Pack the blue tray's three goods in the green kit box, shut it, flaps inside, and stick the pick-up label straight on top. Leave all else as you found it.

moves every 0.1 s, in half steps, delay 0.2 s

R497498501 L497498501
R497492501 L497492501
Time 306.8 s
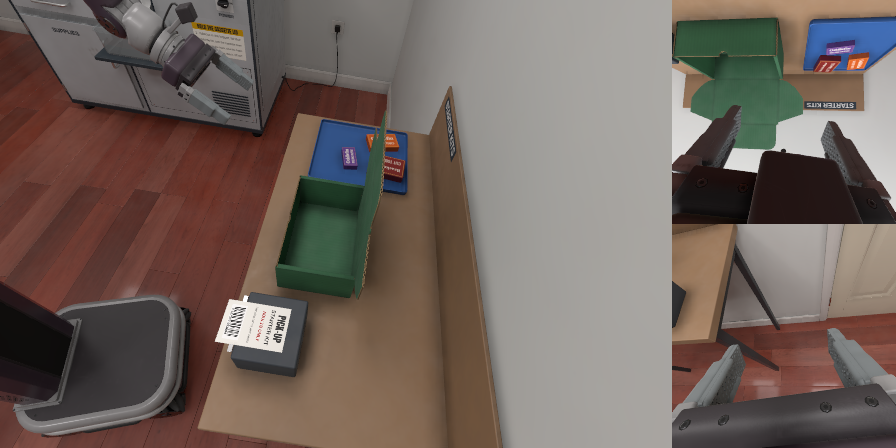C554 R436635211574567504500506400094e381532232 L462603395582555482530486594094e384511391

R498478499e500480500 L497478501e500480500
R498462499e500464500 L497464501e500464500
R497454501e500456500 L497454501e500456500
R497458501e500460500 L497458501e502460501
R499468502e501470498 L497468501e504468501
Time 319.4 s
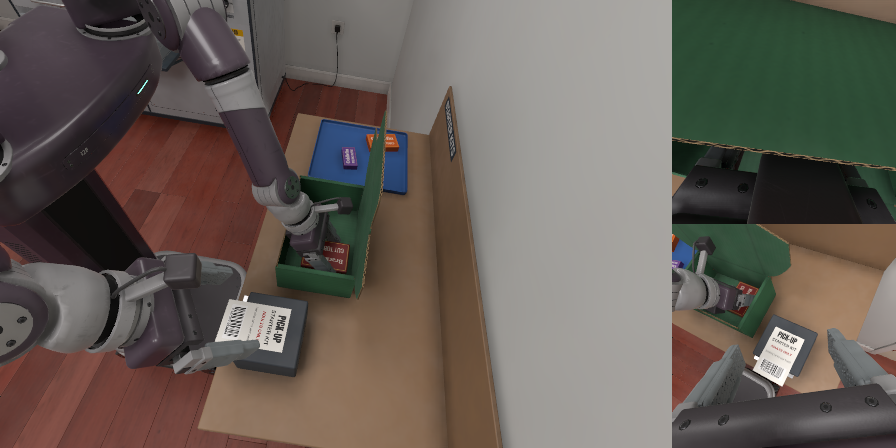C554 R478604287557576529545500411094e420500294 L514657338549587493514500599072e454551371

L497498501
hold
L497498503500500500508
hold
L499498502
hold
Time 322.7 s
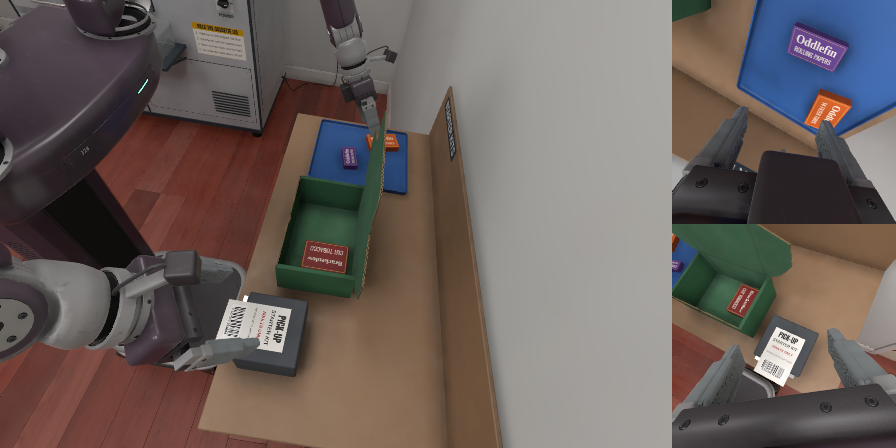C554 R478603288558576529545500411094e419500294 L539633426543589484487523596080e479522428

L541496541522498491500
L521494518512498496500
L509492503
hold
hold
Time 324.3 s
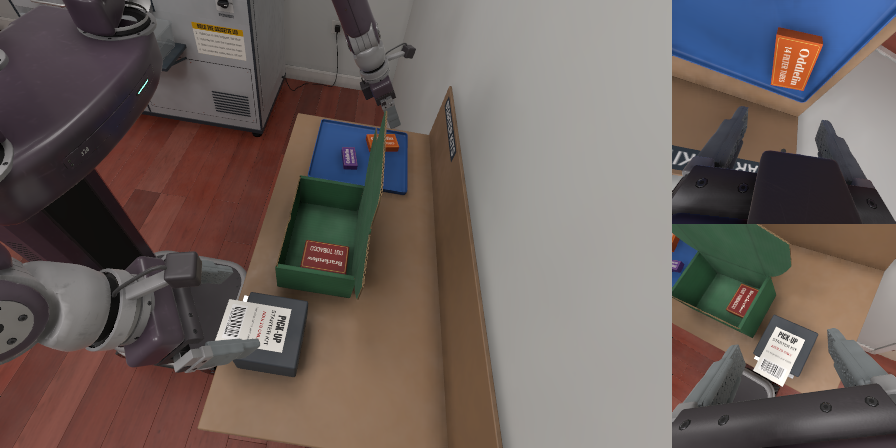C554 R478603288558576529546500411094e420500294 L552635440549587507486500599080e482530428

L504554501
L504542501501502498500
L502532501
L502528501
L500528500
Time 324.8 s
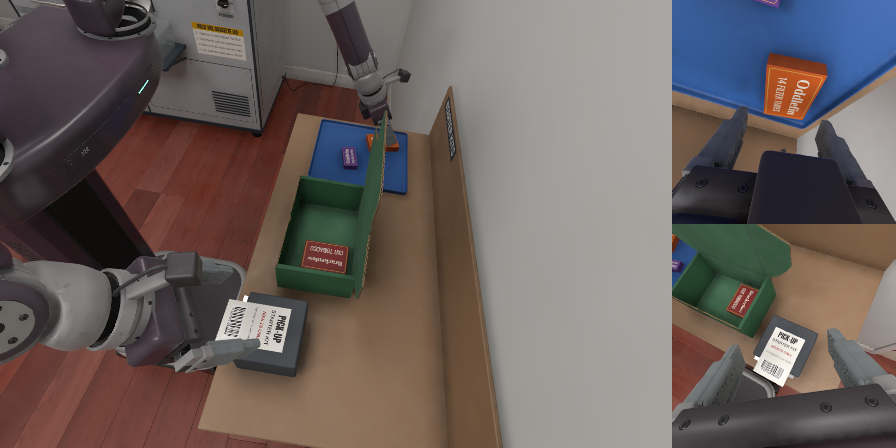C554 R478603288557576529546500411094e419500294 L554651440549587507487500599080e484545428

L500526500
L500514500
hold
hold
hold
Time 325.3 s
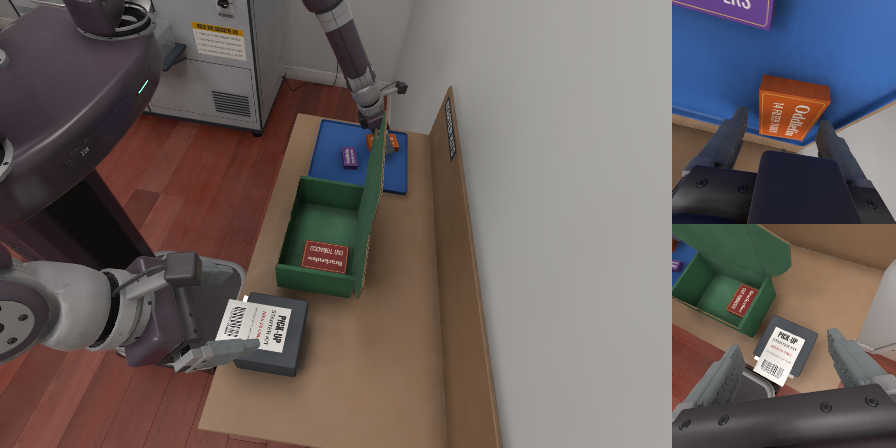C554 R478603288557576529546500411094e419500294 L554658440549587506487500599080e484553429

L497498501500500500475
hold
hold
L496498499
hold
hold
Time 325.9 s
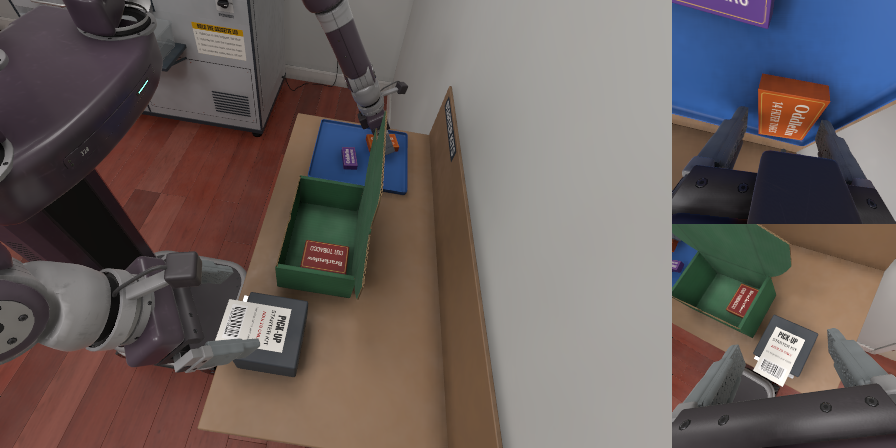C554 R478603288557576529546500411094e419500294 L555658441549587507487500599080e484553429

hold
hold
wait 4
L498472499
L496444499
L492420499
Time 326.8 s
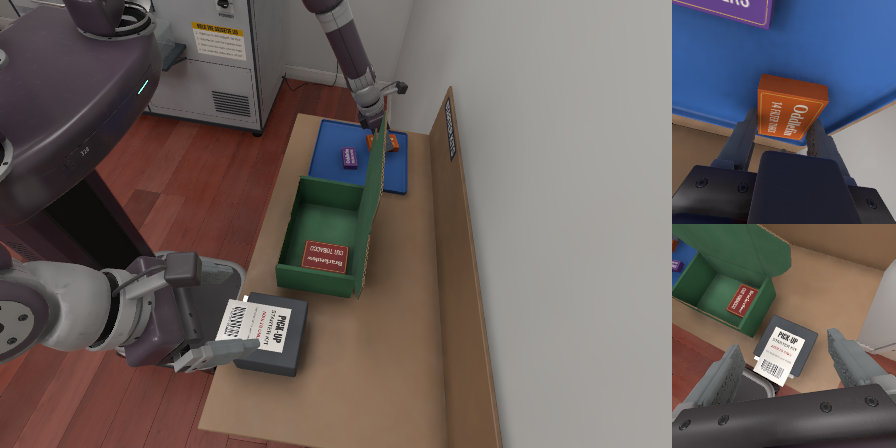C554 R478603288557576529546500411094e419500294 L555658440549587507487500599057e484553429

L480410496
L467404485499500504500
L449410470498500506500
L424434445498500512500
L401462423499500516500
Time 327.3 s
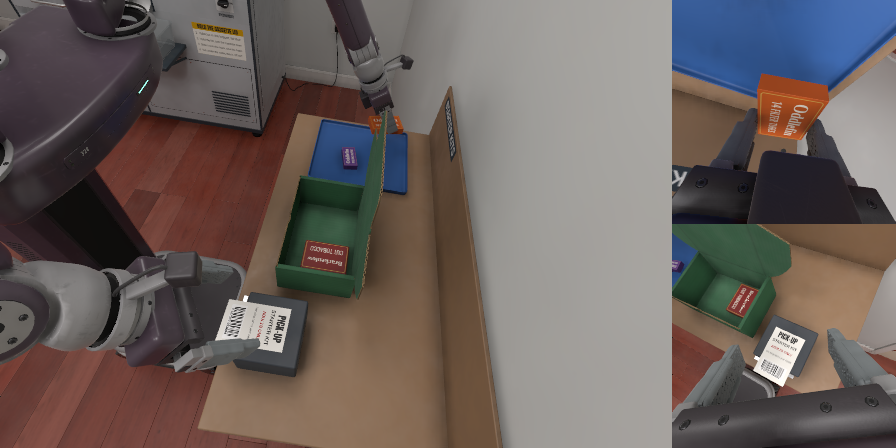C554 R478603288557576529546500411094e420500294 L552639439549587506487500599057e482533428

L390476413498502518500
L389480408501504517500
L400484403502506513500
L413490395502510507500
L442500384501516503500
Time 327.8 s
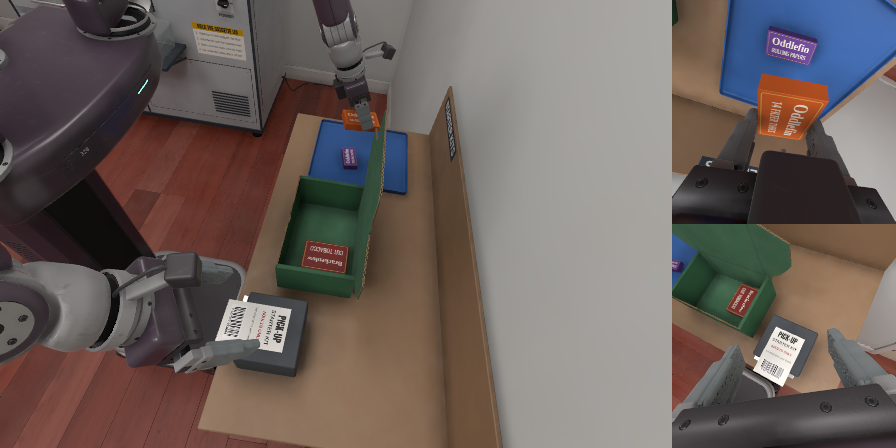C554 R478604288557576529546500411094e420500294 L530627421539592506488499599057e472514416

L466508375501520496500
L487514369501520492500
L498514367497520489500
L501514370496518488500
L502512380494516485500
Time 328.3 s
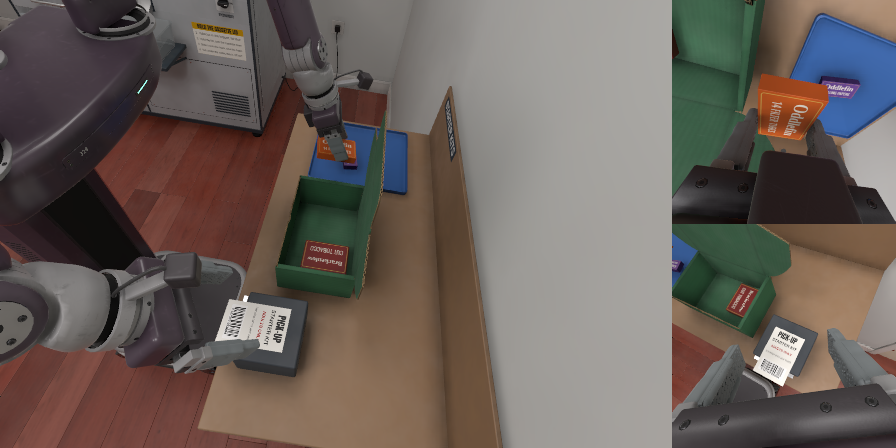C554 R478604287557576529545500411094e420500294 L517627391540592503501497600057e461514398

L501508403494512487500
L500504430494508492500
L500502462496504494500
hold
L500498500498502499500
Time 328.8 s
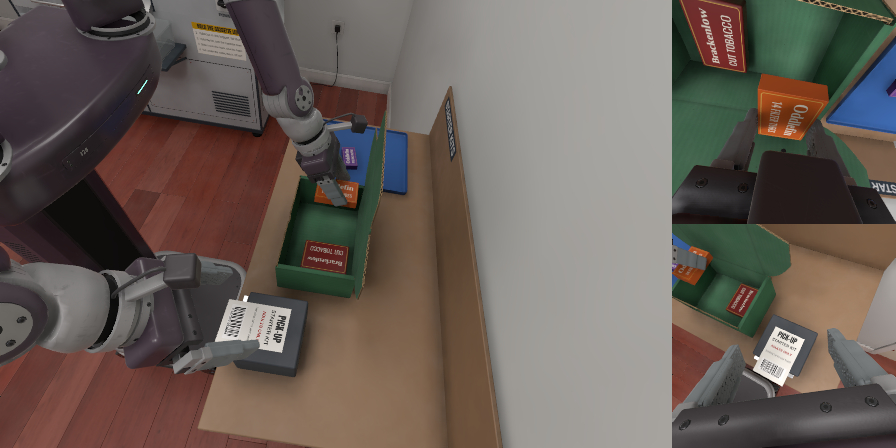C554 R478603287558576529545500411094e420500294 L517630363549587495513499599057e456522385

hold
hold
hold
L497498501
L497510501
L501530498
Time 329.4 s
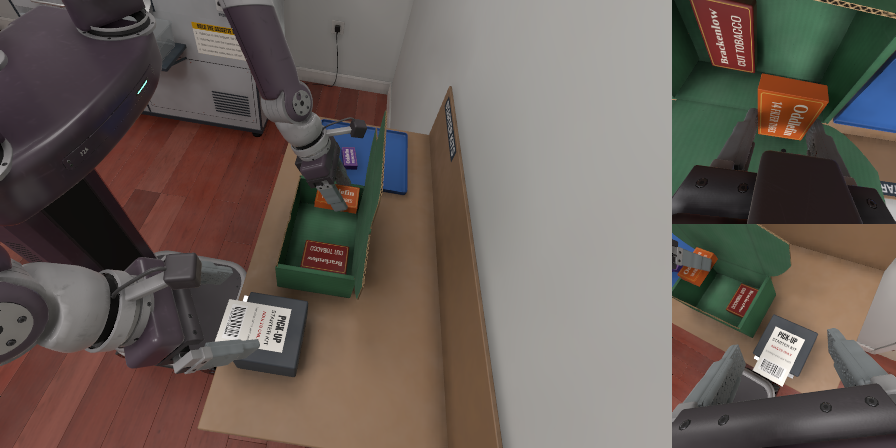C554 R478604287557576529546500411094e420500294 L517630361549587493514500599057e455523385

L503554499500498500500
L500572500
L497578501
L497576501
L497564503
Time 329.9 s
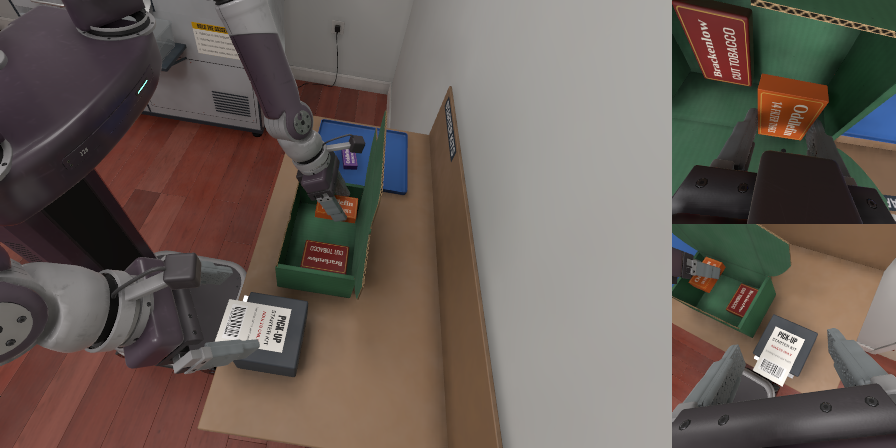C554 R478604287557576529545500411094e420500294 L518641360549587493513500599057e457533384

L497546503
L497530501
L499522502
L499516502
hold
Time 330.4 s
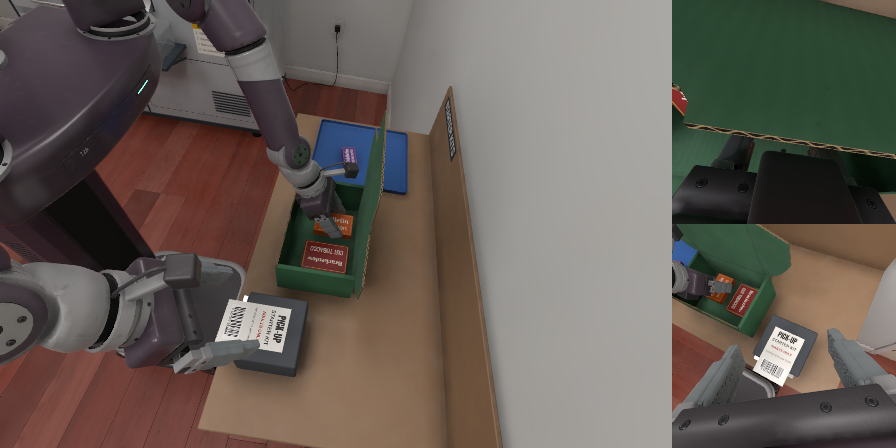C554 R478603287558576529545500411094e420500294 L518656360549587493513500599057e457548383

hold
L497498501
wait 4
L499498504
hold
hold
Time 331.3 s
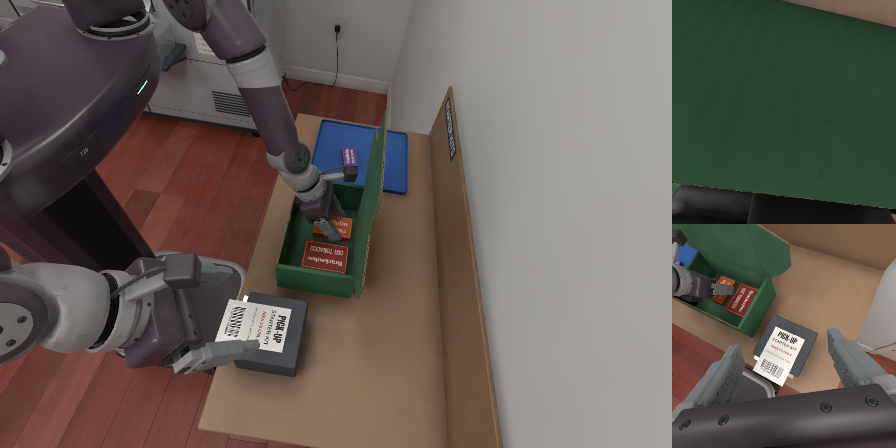C554 R478604287557576530546500411094e420500294 L518658360549587493513500599057e457550383

hold
L499498502500500500509
hold
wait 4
L497484501
L499458502
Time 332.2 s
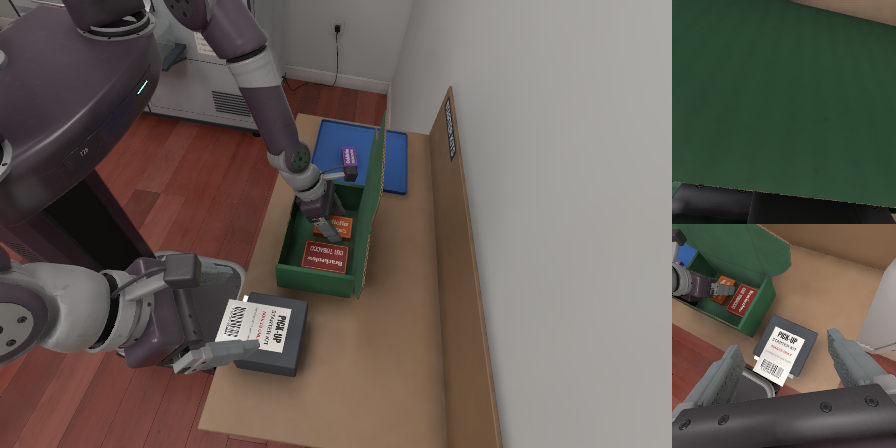C554 R478604287557576530546500411094e420500294 L518658361549587493513500599066e457550383

L499430502
L499410502
L499402510505500497500
L501402530514498496500
L502420562515494499500
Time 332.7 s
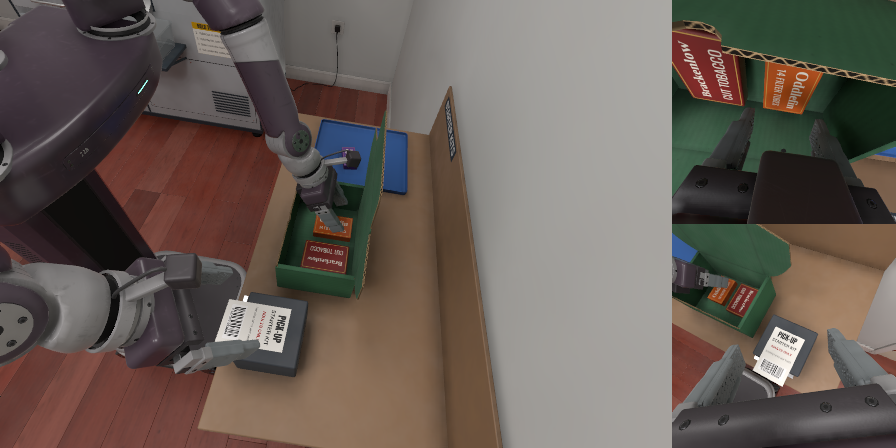C554 R478604287557576530546500411094e420500294 L518646361550587493513500599066e456538384

L503452598505492504500
L505480618484490509500
L505496624462488513500
L508504621450488511500
Re501500498 L511510618450488504500e485544609
